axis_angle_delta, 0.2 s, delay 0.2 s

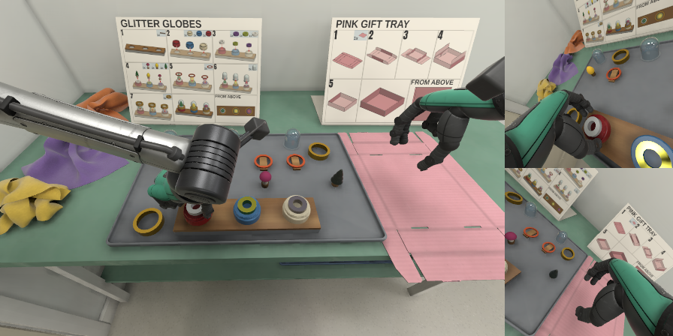R 453 -280 167, 0 0 -100, 99 13 0, 49, tips 15 15 125, 24 79 126, 6 79 126, -10 41 66, -21 39 59. L 407 110 70, 2 -2 -100, -63 -78 0, 50, tips 14 -15 125, 24 -80 126, 6 -79 125, -10 -42 59, -22 -41 53. Base. Head 0 35. Camera 179 0 417, 68 0 -74, 0 -100 0

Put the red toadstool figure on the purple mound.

right position: 0.0 -0.1 0.1; gripper: 5.0; thumb: 0.0 0.0 0.0; index: 0.0 0.0 0.0; middle: 0.0 0.0 0.0; little: 0.0 0.0 0.0
left position: 0.0 -0.1 0.2; rotation: -0.03 0.03 -1.00 0.5; gripper: 4.9; thumb: 0.1 0.1 -0.1; index: 0.0 0.1 0.0; middle: 0.0 0.1 0.0; ring: 0.0 0.2 0.6; little: 0.1 0.1 0.6
base: 0.0 0.0 0.0
head: -0.1 0.1
